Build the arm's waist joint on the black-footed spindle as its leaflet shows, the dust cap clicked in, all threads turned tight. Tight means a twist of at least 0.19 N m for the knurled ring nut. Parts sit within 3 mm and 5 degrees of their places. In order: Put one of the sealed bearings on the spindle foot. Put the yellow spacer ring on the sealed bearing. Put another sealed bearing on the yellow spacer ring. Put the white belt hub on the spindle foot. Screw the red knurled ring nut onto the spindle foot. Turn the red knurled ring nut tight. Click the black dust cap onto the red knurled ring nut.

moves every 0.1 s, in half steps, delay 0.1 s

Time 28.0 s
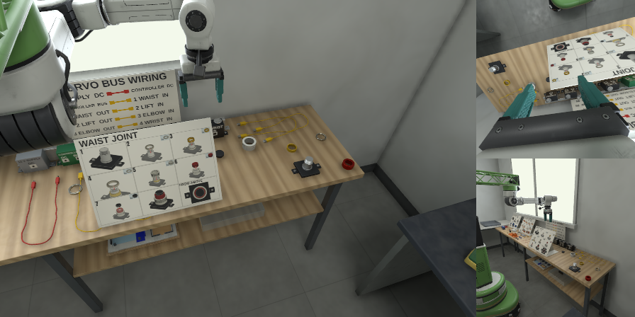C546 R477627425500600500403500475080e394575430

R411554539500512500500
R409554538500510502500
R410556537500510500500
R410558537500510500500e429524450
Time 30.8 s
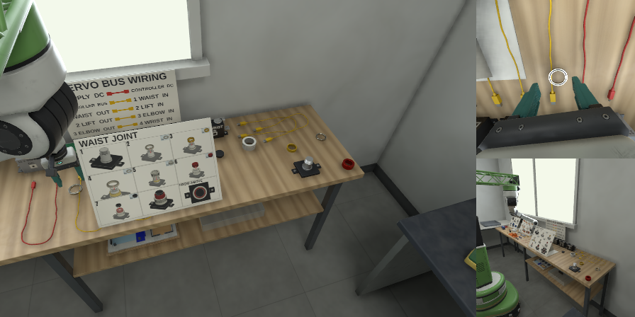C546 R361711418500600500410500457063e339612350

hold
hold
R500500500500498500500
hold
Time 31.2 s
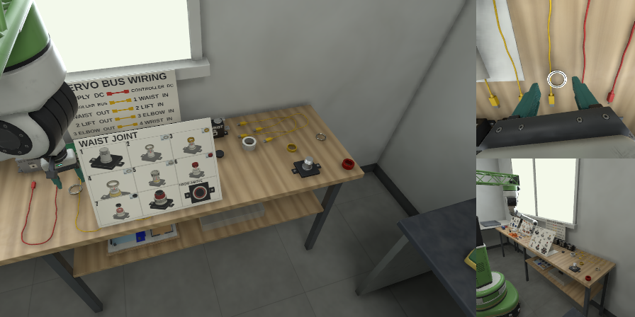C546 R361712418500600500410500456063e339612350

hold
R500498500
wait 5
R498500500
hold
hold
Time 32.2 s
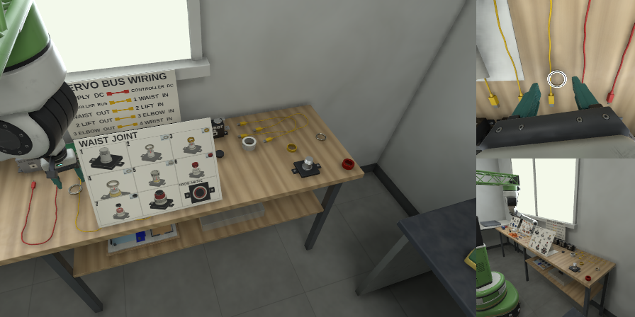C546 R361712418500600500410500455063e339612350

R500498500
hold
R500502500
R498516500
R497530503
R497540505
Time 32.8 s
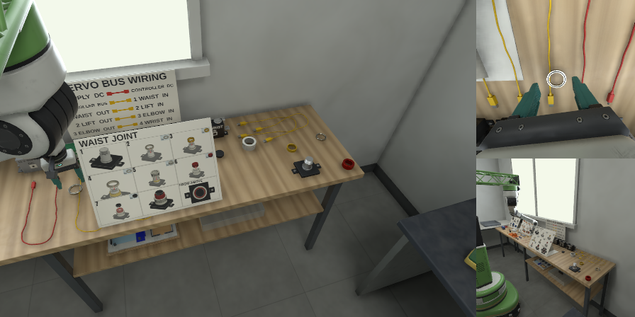C546 R360713418500600500410500455063e339612350

R497542505500500500475
R499536502
R500524500
R500512500
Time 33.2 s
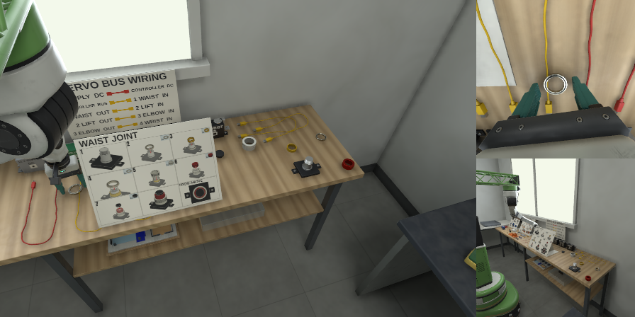C546 R360722419500600500410500455063e342618352

hold
hold
R500498500500500500490
R500498500500500500490
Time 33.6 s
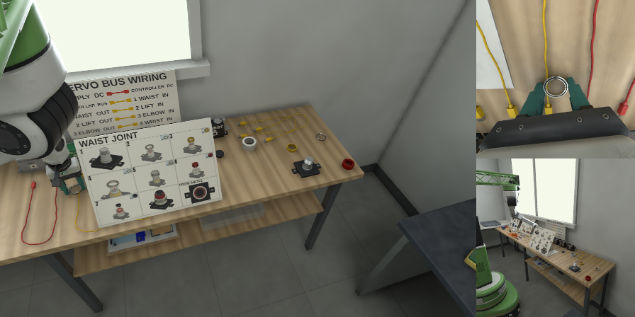C546 R360723419500600500410500456046e343619352

R500498500500500500490
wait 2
R500480500
R500460498
R502450491e481466488
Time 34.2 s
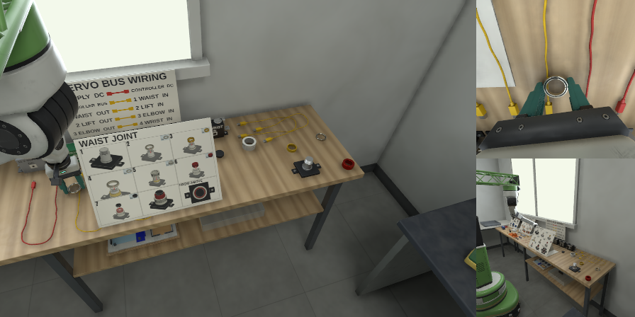C546 R360720419500600500410500455046e342618352

R505450478
R510458452500498500500
R516470426500496500500
R524478407498496500500
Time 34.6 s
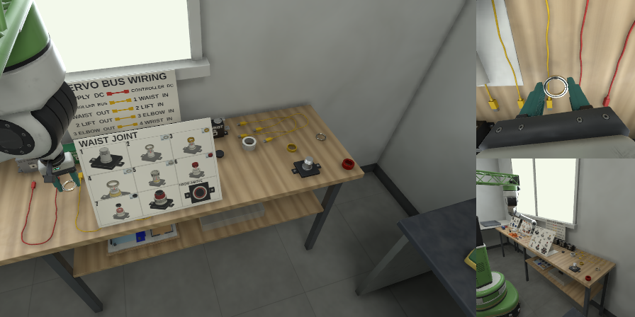C546 R361711412500600501411500455046e338611346

R529482402498496500500e494478421
R532484399500496498500e499476422
R536486400500496498500e502478421
R538486399
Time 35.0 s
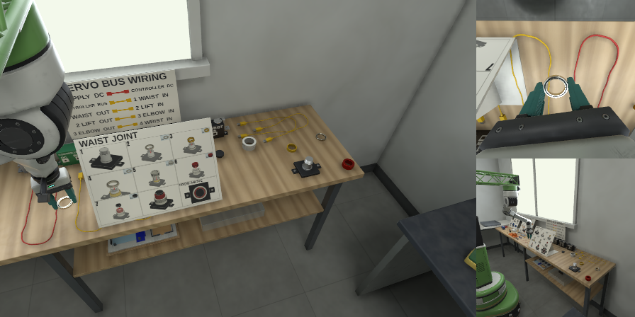C546 R368707391500600500412500452046e337606328

R539486401498496500500
R534488409
R531490420
R522492441500498500500
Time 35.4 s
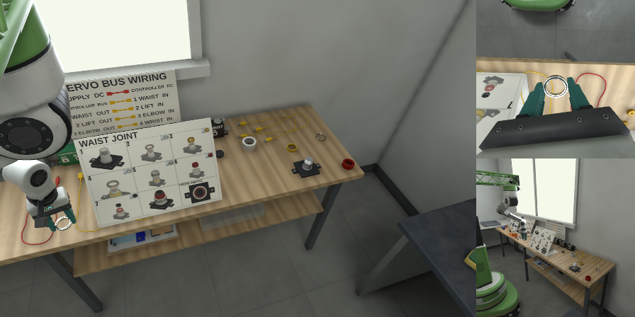C546 R375705370500600500413500450046e340603311

R513494464
R506498484
hold
hold
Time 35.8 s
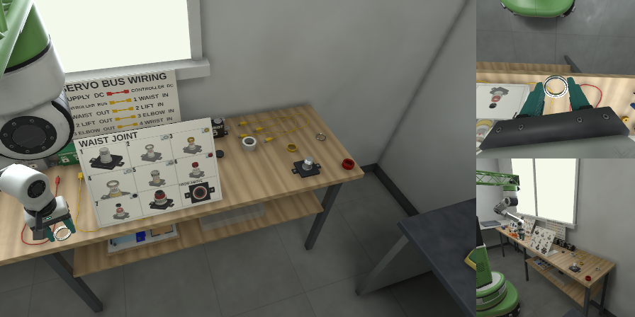C546 R378704364500600500414500449046e342600303

hold
B501498499
B501492495
B502484489
B503475482
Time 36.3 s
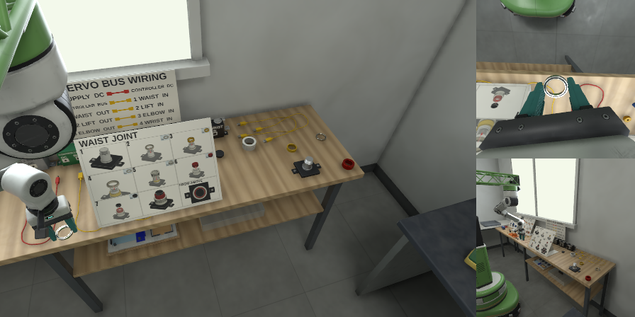C546 R380704365500600500413500450046e344600305

B503467476
B504460471
B504453466
B504447462
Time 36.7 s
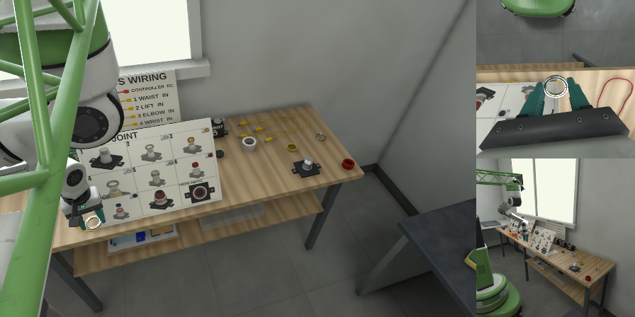C546 R401704375500600500410500456046e360600318

B505441458
B505437454
B505434452
B506432452
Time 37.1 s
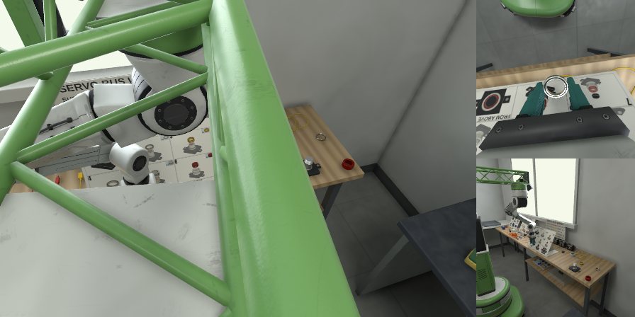C546 R439704389500600500405500468046e392600338

B506432451
B505432451
B505434452
B505436454
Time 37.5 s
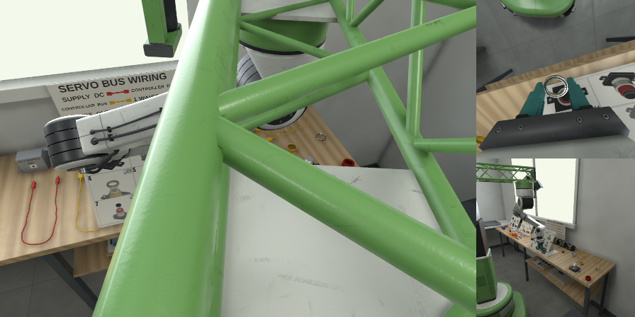C546 R487704399500600500402500483046e432600356

B505440457
B505445460
B504451464
B504458469
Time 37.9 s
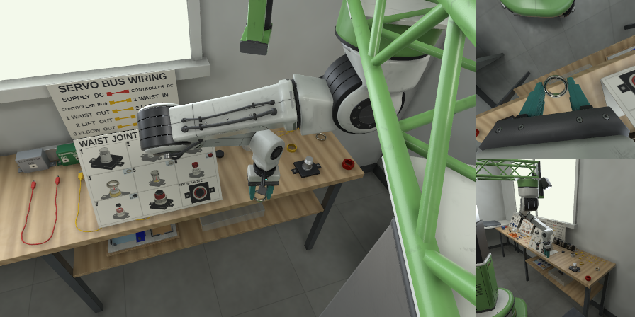C546 R530704402500600500400500496046e470600366

B504465475
R500500500499500499500 B503473481
B502481486
B501490492
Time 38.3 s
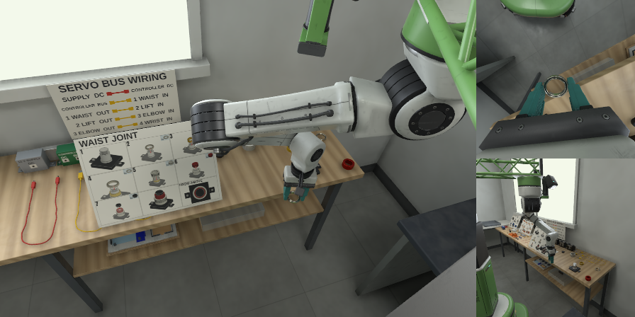C546 R556704401500600500400500504046e493600370

hold
hold
hold
hold
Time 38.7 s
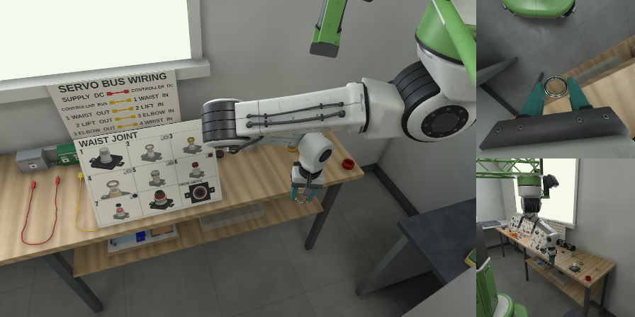C546 R560704401500600500400500505046e496600371

hold
R507498519500496500500
R515498543500492500500
R525498568500490500500
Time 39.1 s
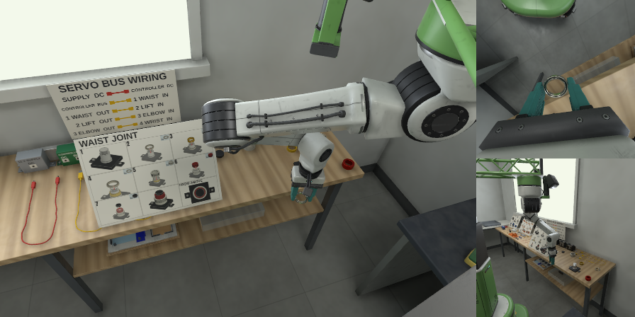C546 R560704402500600500400500504046e497601372

R531498588500492500500
R533498600500494500500
R535502604
R534504606
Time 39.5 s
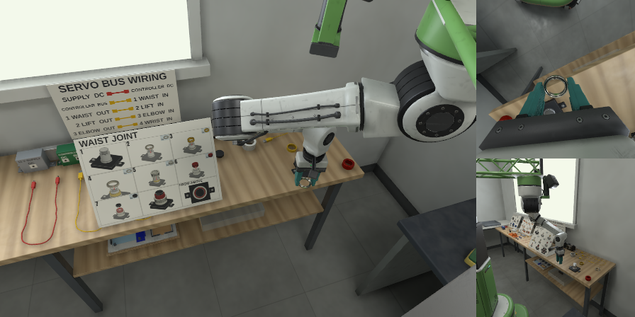C546 R566703420500600499400500498046e502606384

R534506606e545516578
R530508598e545512573
R527510586
R520510561
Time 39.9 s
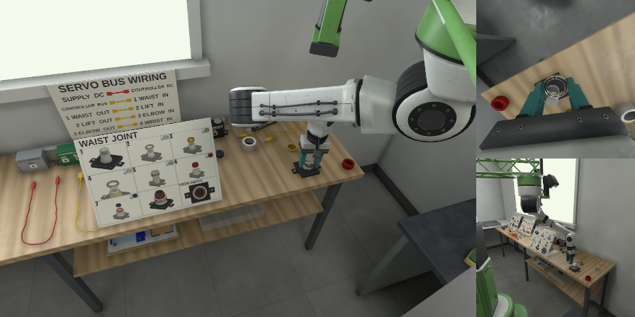C546 R573705442500600499400500498046e511610401

R510510536
R504506517
hold
hold
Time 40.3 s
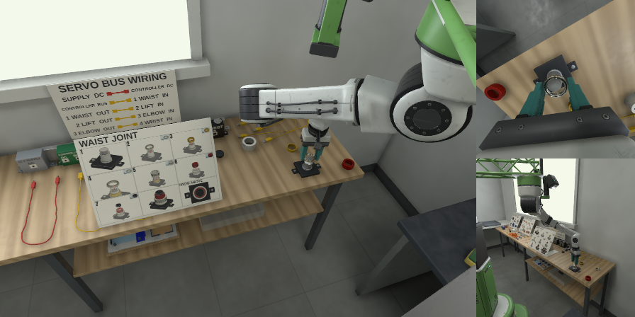C546 R576707451500600499400500498046e516613407

R499500499500498500500
hold
hold
hold
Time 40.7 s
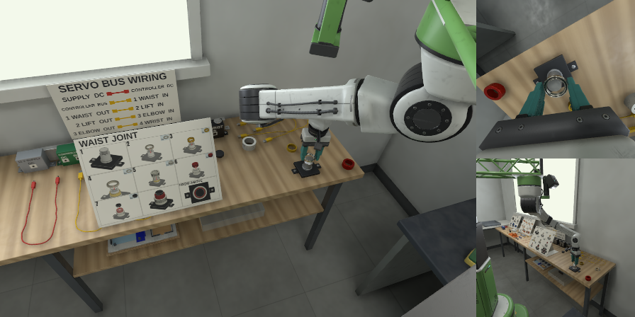C546 R576707451500600499400500497046e516613406

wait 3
R501498499
R504498498
hold
hold
R501500499
